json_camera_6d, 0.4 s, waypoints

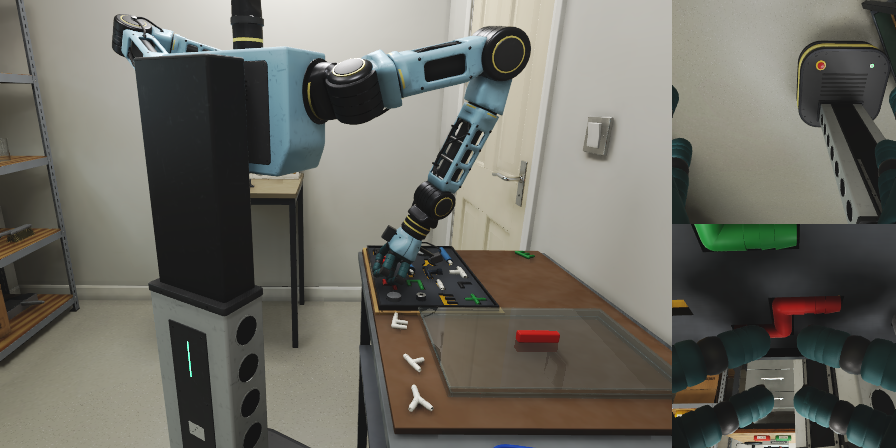R 100 130 960, -50 82 27, -3 29 -96, 12, tips 19 -14 110, 19 14 109, -19 13 109, -19 -13 109. L -275 -255 1323, -1 96 28, 86 15 -49, 112, tips 19 66 131, 19 -66 131, -19 -66 131, -19 66 131. Base. Camera 430, 1 -96 -29
{"right": {"position": [0.100, 0.130, 0.960], "rotation": [0.865, 0.488, 0.120, -0.031, 0.289, -0.957], "gripper": 0.012, "thumb": [0.019, -0.014, 0.110], "index": [0.019, 0.014, 0.109], "middle": [-0.019, 0.013, 0.109], "ring": [-0.019, -0.013, 0.109]}, "left": {"position": [-0.275, -0.255, 1.323], "rotation": [0.510, -0.239, 0.826, 0.860, 0.153, -0.487], "gripper": 0.112, "thumb": [0.019, 0.066, 0.131], "index": [0.019, -0.066, 0.131], "middle": [-0.019, -0.066, 0.131], "ring": [-0.019, 0.066, 0.131]}, "base": [0.000, 0.000, 0.000]}

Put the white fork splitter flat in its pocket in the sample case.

{"right": {"position": [0.105, 0.101, 0.952], "rotation": [0.866, 0.486, 0.118, -0.030, 0.287, -0.958], "gripper": 0.013, "thumb": [0.019, -0.014, 0.109], "index": [0.019, 0.015, 0.109], "middle": [-0.019, 0.014, 0.109], "ring": [-0.019, -0.015, 0.109]}, "left": {"position": [-0.275, -0.255, 1.323], "rotation": [0.510, -0.240, 0.826, 0.860, 0.152, -0.487], "gripper": 0.112, "thumb": [0.019, 0.066, 0.131], "index": [0.019, -0.066, 0.131], "middle": [-0.019, -0.066, 0.131], "ring": [-0.019, 0.066, 0.131]}, "base": [0.000, 0.000, 0.000]}
